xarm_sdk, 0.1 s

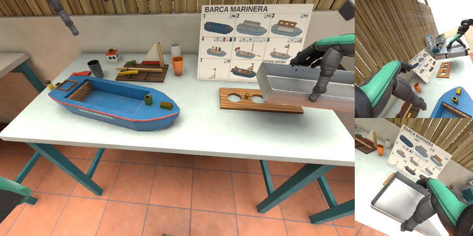R 567 -152 206, -5 20 -98, 98 21 -1, 96, tips 15 -18 120, 21 113 120, 4 112 123, -12 112 119, -28 105 102. L 532 400 341, 21 -51 -83, -69 53 -50, 96, tips 15 12 123, 21 -106 124, 4 -106 125, -13 -107 122, -28 -104 102. Base. Head 18 40. Camera 147 27 467, 62 24 -75, 31 -95 -5
right.set_servo_cartesian([567.0, -151.6, 206.1, -179.6, -11.7, 101.8])
right.set_gripper_position(850)
right.move_thumb(15.3, -17.7, 120.2)
right.move_index(21.0, 113.4, 119.7)
right.move_middle(4.2, 112.3, 122.5)
right.move_ring(-12.2, 112.3, 118.6)
right.move_little(-27.8, 105.0, 101.7)
left.set_servo_cartesian([532.5, 400.3, 340.7, -149.3, -14.1, -135.8])
left.set_gripper_position(850)
left.move_thumb(15.1, 12.0, 123.1)
left.move_index(21.1, -105.7, 124.2)
left.move_middle(4.0, -106.3, 125.3)
left.move_ring(-12.5, -106.9, 121.6)
left.move_little(-28.1, -104.5, 102.2)
base.move(0.0, 0.0, 0.0)
head.move(18.4, 39.9)

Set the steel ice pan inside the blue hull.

right.set_servo_cartesian([566.3, -151.9, 238.0, -179.6, -11.5, 101.8])
right.move_thumb(10.4, 9.0, 124.3)
right.move_index(22.0, 92.5, 125.7)
right.move_middle(4.8, 98.4, 124.4)
right.move_ring(-11.9, 103.6, 121.4)
right.move_little(-28.8, 105.1, 101.7)
left.set_servo_cartesian([532.2, 400.4, 340.8, -149.3, -14.1, -135.8])
left.move_thumb(15.0, 11.9, 123.1)
left.move_index(21.1, -105.6, 124.2)
left.move_middle(4.0, -106.2, 125.3)
left.move_ring(-12.6, -106.9, 121.5)
left.move_little(-28.1, -104.4, 102.2)
